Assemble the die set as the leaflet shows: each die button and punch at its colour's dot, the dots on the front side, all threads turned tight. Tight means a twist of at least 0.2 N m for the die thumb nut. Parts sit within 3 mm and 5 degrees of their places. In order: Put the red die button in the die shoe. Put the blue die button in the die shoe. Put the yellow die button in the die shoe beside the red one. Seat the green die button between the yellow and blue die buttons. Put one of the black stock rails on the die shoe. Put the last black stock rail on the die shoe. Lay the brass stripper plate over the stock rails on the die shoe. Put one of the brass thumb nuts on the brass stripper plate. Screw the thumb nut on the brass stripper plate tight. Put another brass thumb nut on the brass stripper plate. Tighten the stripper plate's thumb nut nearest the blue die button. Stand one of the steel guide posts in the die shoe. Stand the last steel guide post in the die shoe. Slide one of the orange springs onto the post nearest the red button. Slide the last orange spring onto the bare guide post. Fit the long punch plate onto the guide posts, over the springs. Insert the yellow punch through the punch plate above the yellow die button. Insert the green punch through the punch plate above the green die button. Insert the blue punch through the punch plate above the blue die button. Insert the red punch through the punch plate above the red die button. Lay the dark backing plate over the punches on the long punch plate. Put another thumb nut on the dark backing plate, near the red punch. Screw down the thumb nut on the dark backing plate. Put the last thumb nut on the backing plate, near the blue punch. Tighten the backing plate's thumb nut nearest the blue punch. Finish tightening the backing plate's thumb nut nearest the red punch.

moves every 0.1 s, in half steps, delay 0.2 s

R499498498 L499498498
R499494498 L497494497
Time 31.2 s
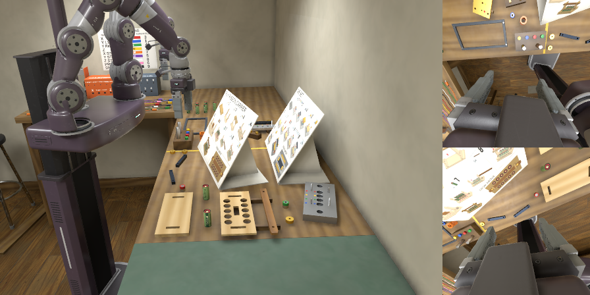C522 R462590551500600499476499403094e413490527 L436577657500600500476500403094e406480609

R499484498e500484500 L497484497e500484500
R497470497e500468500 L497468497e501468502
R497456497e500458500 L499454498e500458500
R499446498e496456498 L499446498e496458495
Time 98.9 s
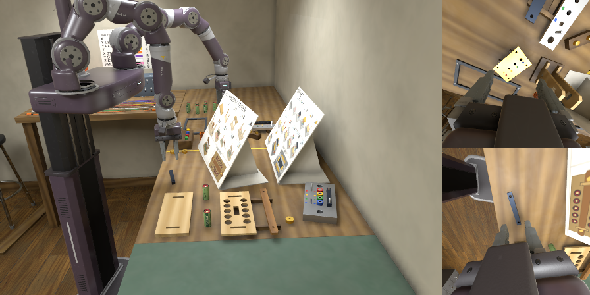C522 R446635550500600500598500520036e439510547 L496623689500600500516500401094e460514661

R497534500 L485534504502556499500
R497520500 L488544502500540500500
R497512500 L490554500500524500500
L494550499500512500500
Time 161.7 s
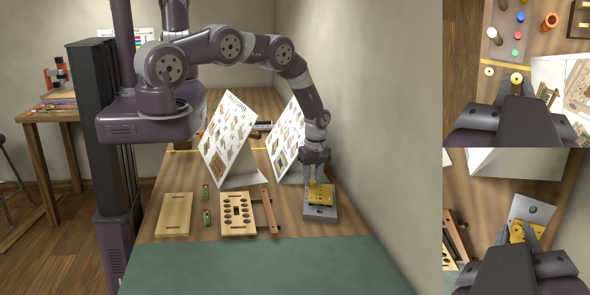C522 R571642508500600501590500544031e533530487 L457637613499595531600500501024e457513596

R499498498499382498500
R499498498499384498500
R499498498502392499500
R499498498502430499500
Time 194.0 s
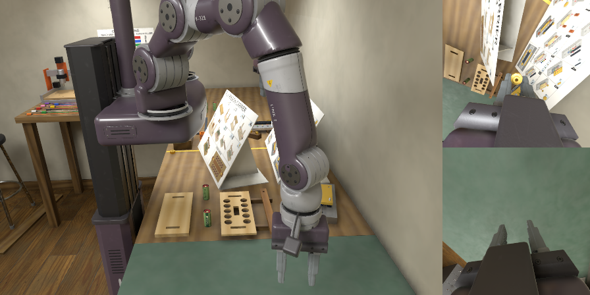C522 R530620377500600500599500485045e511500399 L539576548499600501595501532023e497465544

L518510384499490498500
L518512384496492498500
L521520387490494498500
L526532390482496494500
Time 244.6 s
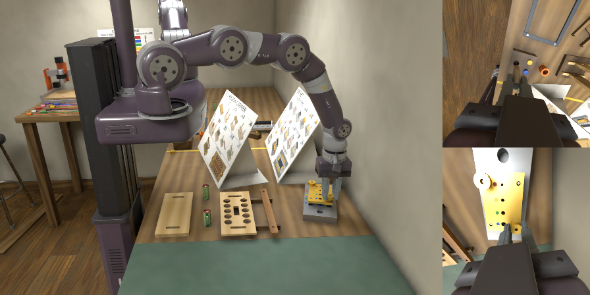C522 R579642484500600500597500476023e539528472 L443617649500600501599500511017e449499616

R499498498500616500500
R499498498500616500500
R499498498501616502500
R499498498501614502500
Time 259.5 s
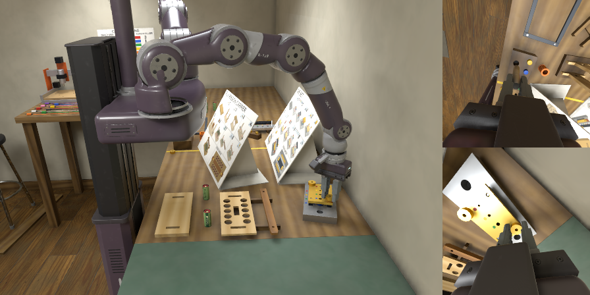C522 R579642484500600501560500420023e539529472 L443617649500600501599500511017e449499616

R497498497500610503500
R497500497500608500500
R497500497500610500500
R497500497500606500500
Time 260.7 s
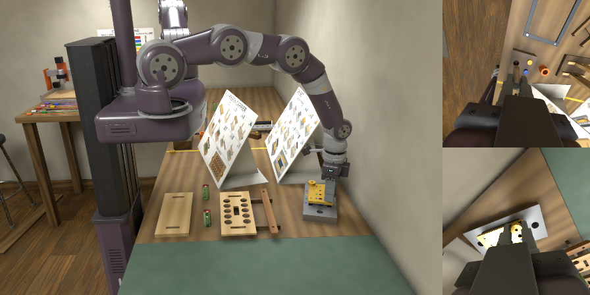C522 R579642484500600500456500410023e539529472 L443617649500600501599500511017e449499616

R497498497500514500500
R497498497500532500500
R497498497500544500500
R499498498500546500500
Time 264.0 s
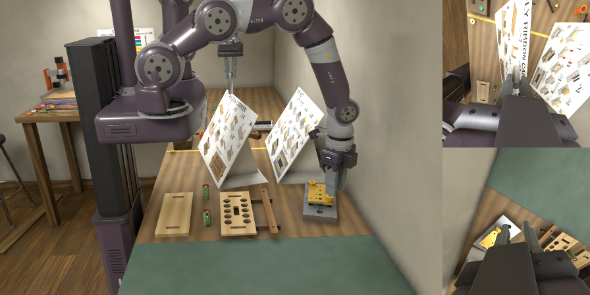C522 R572618452501600501426501432032e535500449 L510565584499600502600500506017e478453556

R472458391 L593498408496502498500
R473460395 L591498409497502497500
R476466408 L593498408497502497500
R479472424 L593496408
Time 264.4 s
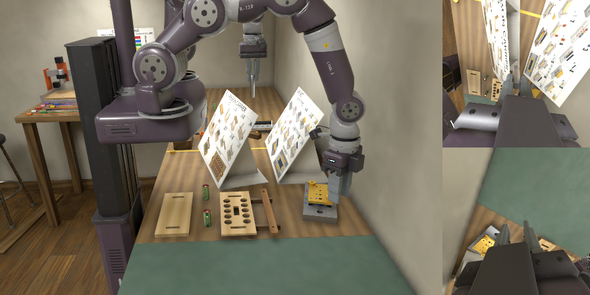C522 R566609429501600501426501432032e529492435 L530565565499600501600501505017e489456551

R484478446 L592498411499502498500
R489484462 L592498411
R493492482 L592500411497502497500
R496496495500500500500 L592500411
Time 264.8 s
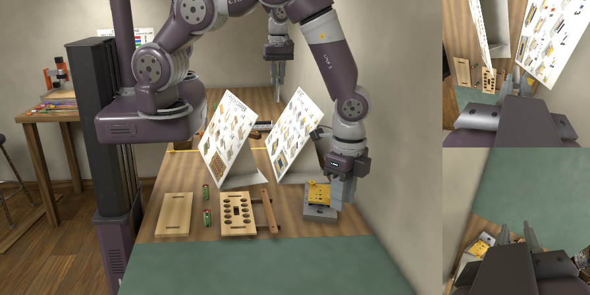C522 R563604414500600501426501432032e525489428 L550564546499600502600501503017e502461544

L583506419499502498500
L572518430499502498500
L553544448
L538570464
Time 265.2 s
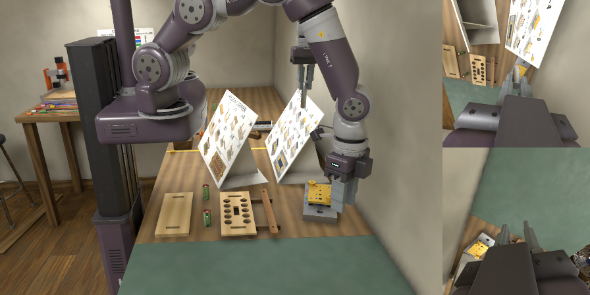C522 R562604413500600501426501432032e525489427 L569566528499600502600500502017e515471535

L527598473499502498500
L520616481
L517624483
L516624484
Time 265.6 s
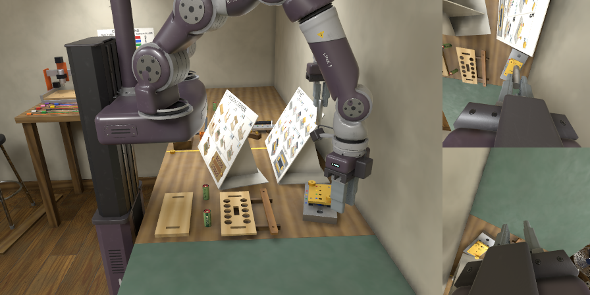C522 R562604413500600500426501432032e525489427 L577583520499600501600501501017e526485530

L512624490
L506620495
L500602500
L497584503
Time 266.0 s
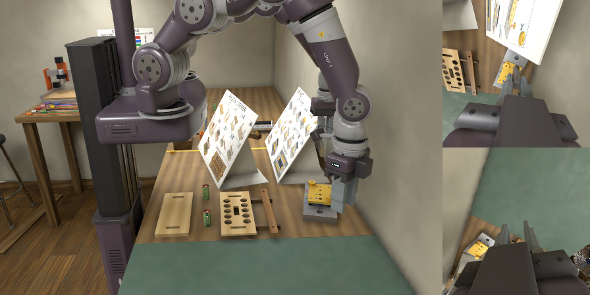C522 R562604413500600500426501432032e525488427 L581609516499600501600501501017e535505527

L497558503
L497538503
L497522503
L497514503
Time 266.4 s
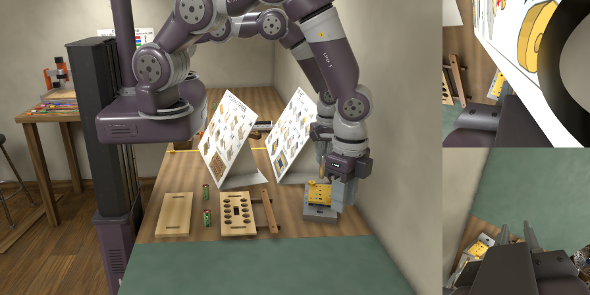C522 R562604413500600501426501432032e525488427 L582625516500600501600500501017e537515526

hold
hold
hold
hold
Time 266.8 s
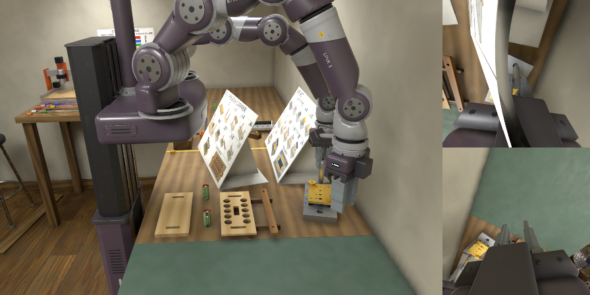C522 R562604413500600501426500432032e525489427 L581629516500600501600500501017e537519526

hold
hold
R495496504 L498498504
R497496505 L498498507
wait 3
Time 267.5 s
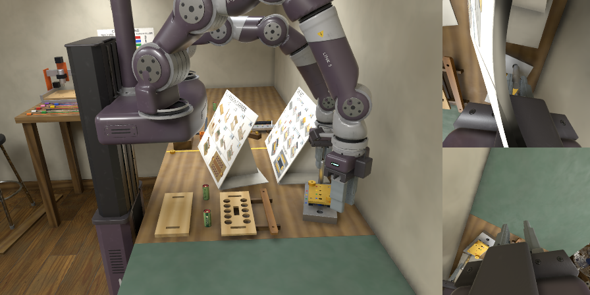C522 R562603413500600501426501432032e525488427 L581629517500600501600500501017e538519527

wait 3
L497500500
L496504498499500498500
L494506499
L494506499
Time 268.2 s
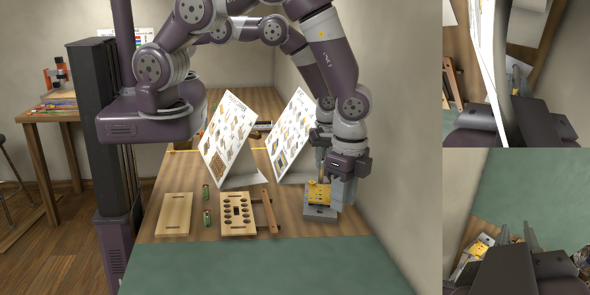C522 R562604413500600501426500432032e525488427 L581629517500600501600500501017e538519527

L497508500
L497508500
L496510501
L497510503
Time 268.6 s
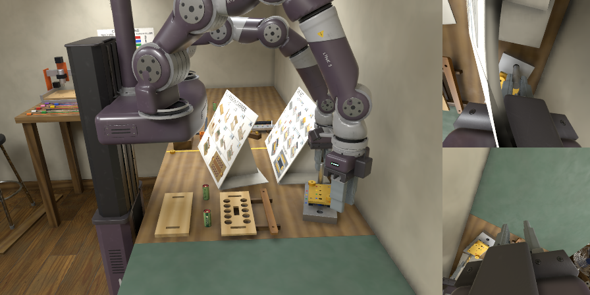C522 R562604413500600501426501432032e525488427 L581631516501600500600499501017e538521526

L498510501
L498508501
L497508503
L496508501
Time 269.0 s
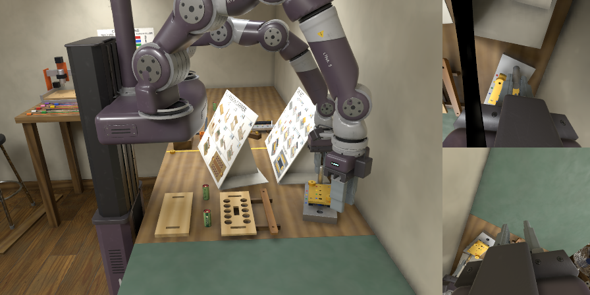C522 R562604413500600501426500432032e525488427 L581634516501600500600499501017e538523526

L498506501
L498502501
hold
L498500501499500498500
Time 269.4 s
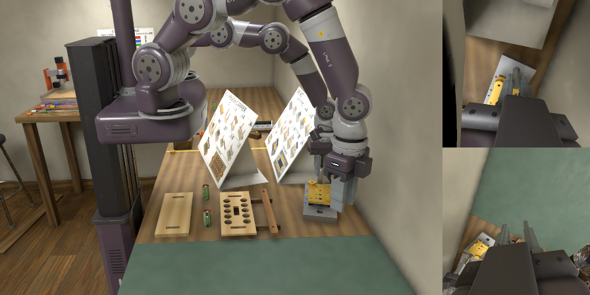C522 R562603413500600501426501432032e525488427 L581636516500600501600500501017e538525526

hold
hold
L498498501
hold
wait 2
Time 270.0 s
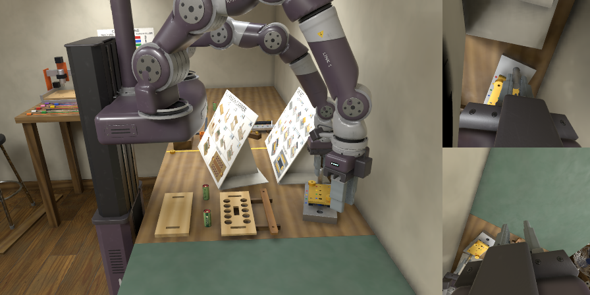C522 R562603413500600501426501432032e525488427 L581636516501600500600499501017e538525526

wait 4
L498498501500500500510
L498498501500500500506
hold
hold
L497496503
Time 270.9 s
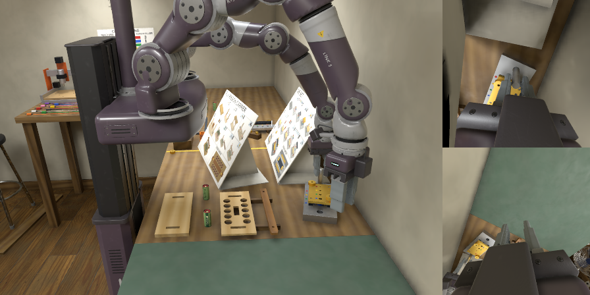C522 R562604413500600501426501432032e525488427 L581636516501600500600499501023e538525526

L497480503
L498458501
L498426501
L498400501
L497382503
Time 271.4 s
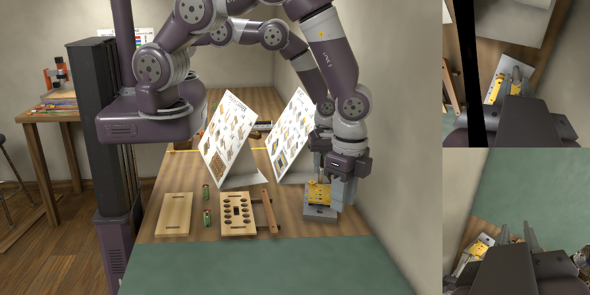C522 R562604413500600501426500432032e525488427 L581630516501600500600499501023e537517527

L492374506
L487372516
L482376525
L475386533500502503500
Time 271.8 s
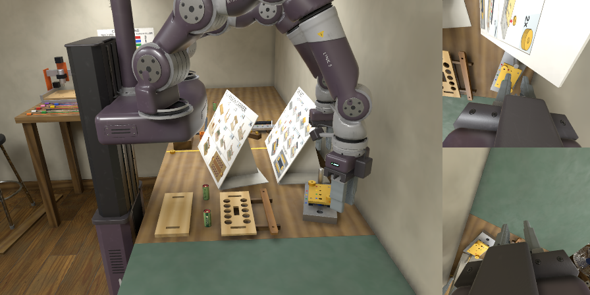C522 R562604413500600501426500432032e525488427 L580605517502600500600498501023e531496529

L469398538500504503503
L459428551
L445454566501502502503
L431478583501504502500
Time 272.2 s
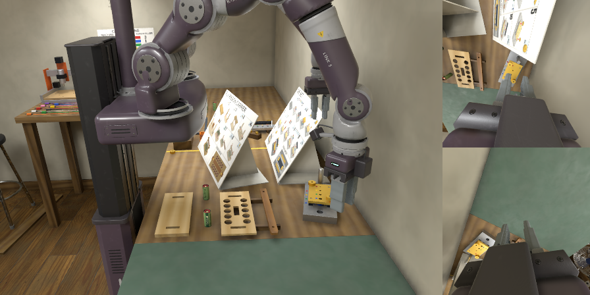C522 R562604413500600501426500432032e525488427 L575582524502600500600498499026e521479535

L420492595500504503500
L414500597500504503500
L411502597501506502505
L409502593501506502500
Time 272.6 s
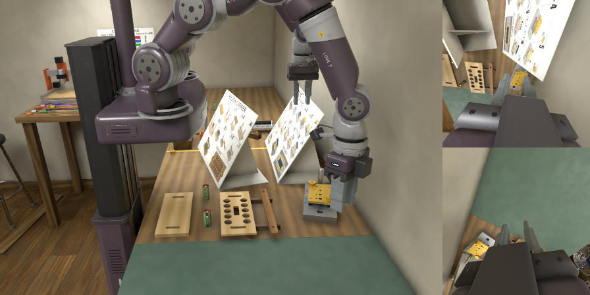C522 R562604413500600501426501432032e525488427 L562579539502600499600498497029e514471542

L407502592501504502500
L404500592501504502500
L405500589503506503505
L402502589503506503500
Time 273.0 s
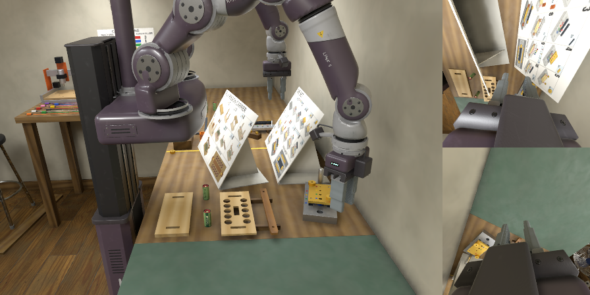C522 R562603413500600501426500432032e525488427 L541579561502600499600498493034e501464555

L401504587501504502500
L399502585501504502500
L398502584503506503500
L397502580503506503500
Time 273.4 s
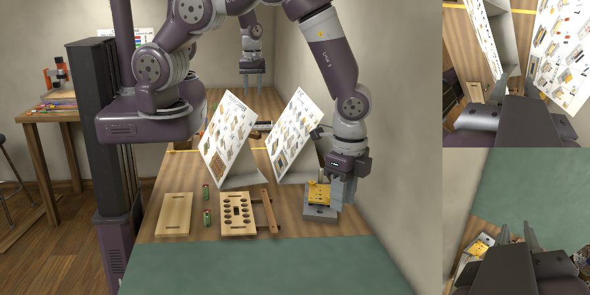C522 R562603413500600501426500432032e525489427 L521580580502600499599498489039e491461565

L396506578503504503500
L398516574503504503500
L398532571503506503500
L404552566
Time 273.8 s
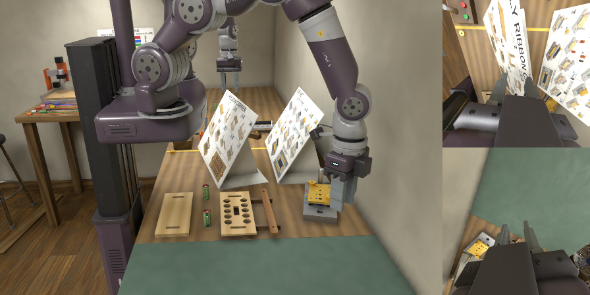C522 R562603413500600501426500432032e525489427 L500581596502600499599498485039e481462575

L406568562503504503500
L408574558501504502500
L408574555501504502500
L407576553503504503500
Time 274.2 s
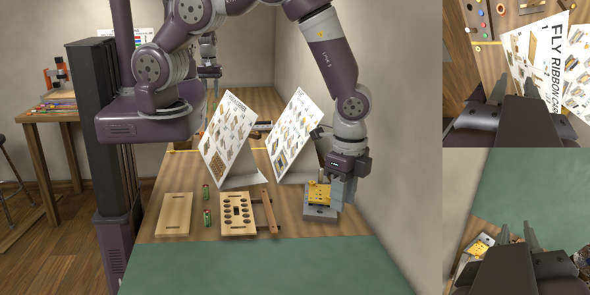C522 R562603413500600501426500432032e525489427 L481593610501600499598498482039e472472592

L407576551503504503500
L410574545501504502500
L413572546503504500500
L422562538504504502500
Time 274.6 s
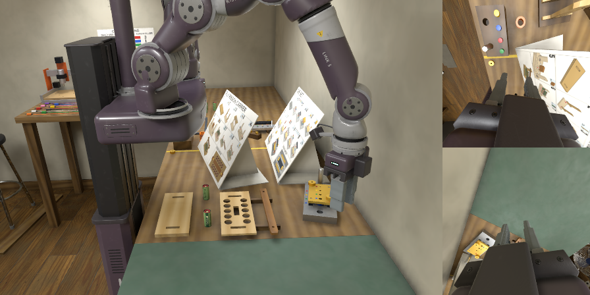C522 R562603414500600500426500432032e525489427 L462609621501600498598499479039e459487607

L436550529
L455536521
L470524514501502502500
L481514508
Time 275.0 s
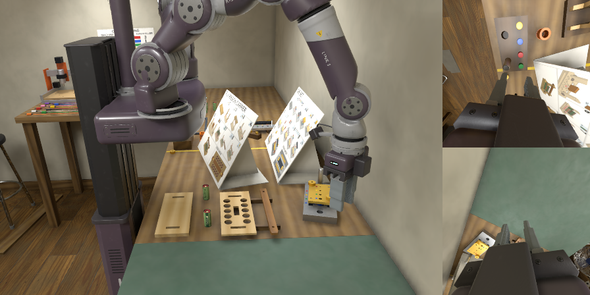C522 R562603414500600500426500432032e525489427 L447621629501600499597499477039e449498612

L487508503
L491504502
hold
L499498498
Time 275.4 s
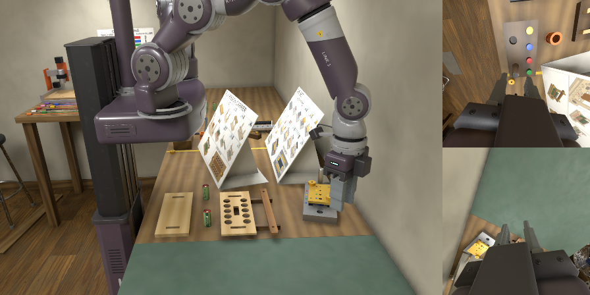C522 R562603414500600500426500432032e525489427 L443625631501600500597499476039e447501613

hold
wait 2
L500498497
L501498494
hold
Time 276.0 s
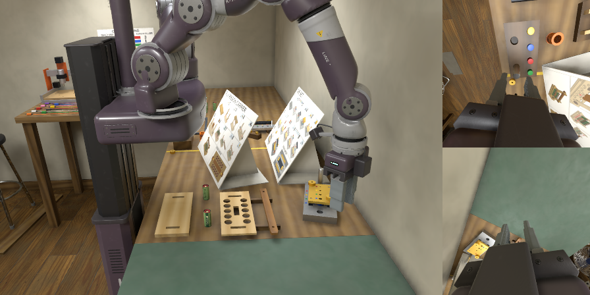C522 R562603414500600500426500432032e525489427 L443625631500600500597500476039e447501613

hold
hold
L500516500500500500495
L500532500
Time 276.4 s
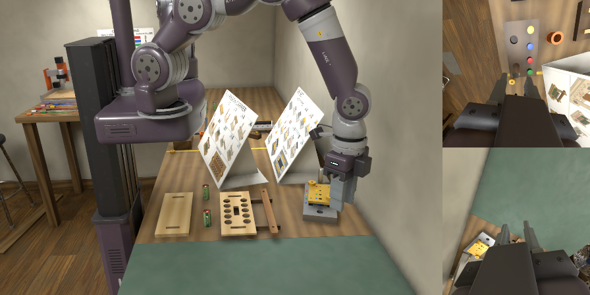C522 R562603414500600500426500432032e525489427 L443625631500600500597500476039e447501613

L499536498
L499532498
L500524497
L500512497
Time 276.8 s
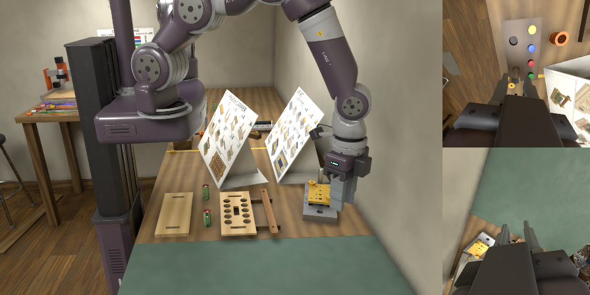C522 R562603414500600500426500432032e525489427 L443632631500600499597500476034e447508615

L499504498
L499502498501500502474
hold
hold
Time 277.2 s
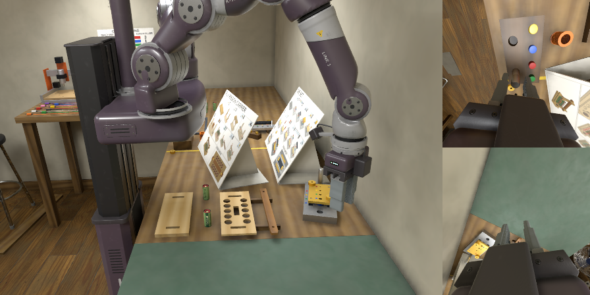C522 R562603414500600500426500432032e525489427 L444634631500600500597500476032e447509616

hold
R499498498 L499496498
L499480498
L499456498
L503426497
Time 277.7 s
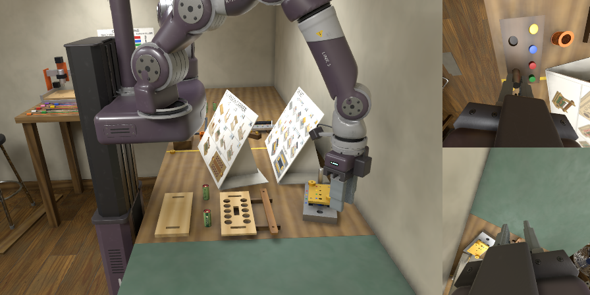C522 R562603414500600500426500432032e525488427 L444634631500600500597500476017e447508615

L511406494
L532402482
Re498500501 L557408469e543414464
L577416458
